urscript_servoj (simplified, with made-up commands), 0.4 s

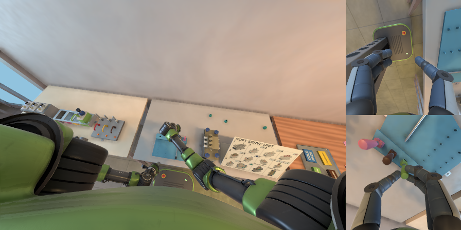R joints -46 12 70 -41 -85 -84, 442 53 106, 0 0 -100, -71 71 -1, 8, tips 0 -13 145, 12 11 147, -12 12 147. L joints -91 -45 109 -45 -62 -83, 148 149 77, 0 0 -100, 97 -26 0, 48, tips 0 34 146, 12 -32 147, -12 -32 146. Torso joints 838. Base. Camera 99 13 1022, 50 8 -86, 16 -99 0
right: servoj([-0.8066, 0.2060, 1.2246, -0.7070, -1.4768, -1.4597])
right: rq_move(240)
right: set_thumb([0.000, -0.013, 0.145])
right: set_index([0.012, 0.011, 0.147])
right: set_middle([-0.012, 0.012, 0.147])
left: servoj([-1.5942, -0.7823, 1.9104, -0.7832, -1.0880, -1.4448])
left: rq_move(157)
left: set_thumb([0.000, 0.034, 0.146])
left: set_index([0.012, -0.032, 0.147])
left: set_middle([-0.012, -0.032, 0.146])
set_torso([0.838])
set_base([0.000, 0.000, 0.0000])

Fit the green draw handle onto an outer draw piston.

right: servoj([-0.6784, 0.1988, 1.3993, -0.6989, -1.5910, -1.5552])
right: rq_move(255)
right: set_thumb([0.000, -0.006, 0.142])
right: set_index([0.012, 0.007, 0.145])
right: set_middle([-0.012, 0.007, 0.145])
left: servoj([-1.5919, -0.7819, 1.9103, -0.7830, -1.0869, -1.4469])
left: rq_move(156)
left: set_index([0.012, -0.033, 0.146])
